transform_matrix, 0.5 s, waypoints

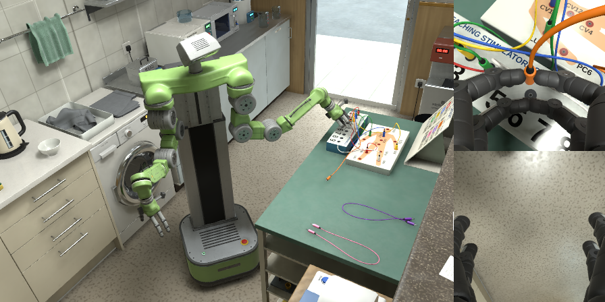R 396 -341 818, -2 3 -100, 87 48 0, 126, tips 18 -74 147, 18 74 147, -18 74 147, -18 -74 147. L 112 775 902, 20 63 -75, 95 -30 0, 6, tips 18 11 131, 18 -11 130, -18 -5 132, -18 6 132. Base. Camera 1775 -271 2111, -80 17 -57, 27 96 -9
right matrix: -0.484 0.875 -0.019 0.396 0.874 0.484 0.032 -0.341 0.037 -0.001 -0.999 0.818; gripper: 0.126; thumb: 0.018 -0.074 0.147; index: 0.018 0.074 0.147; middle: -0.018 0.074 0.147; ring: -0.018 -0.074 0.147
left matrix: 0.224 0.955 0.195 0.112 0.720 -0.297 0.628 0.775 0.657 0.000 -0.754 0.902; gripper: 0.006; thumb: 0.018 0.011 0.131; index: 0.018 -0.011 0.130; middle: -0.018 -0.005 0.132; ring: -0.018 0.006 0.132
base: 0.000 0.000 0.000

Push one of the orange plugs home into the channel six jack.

left matrix: 0.225 0.955 0.195 0.111 0.719 -0.298 0.628 0.768 0.658 -0.001 -0.753 0.893; gripper: 0.000; thumb: 0.018 0.008 0.130; index: 0.019 -0.007 0.128; middle: -0.018 0.003 0.128; ring: -0.018 -0.001 0.128
